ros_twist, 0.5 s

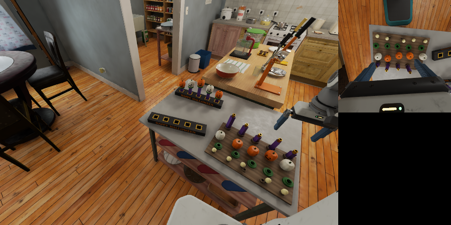R 490 -96 336, 0 0 -100, -1 100 0, 110. Base. Camera -1 191 745, 63 33 -71, 46 -89 0

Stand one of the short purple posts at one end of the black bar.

twist: {linear: {x: 0.002, y: -0.003, z: -0.001}, angular: {x: 0.00, y: 0.00, z: -0.02}}
gripper: {position: 0.110}
cmd_vel: {linear: {x: 0.048, y: -0.011}, angular: {z: 0.196}}
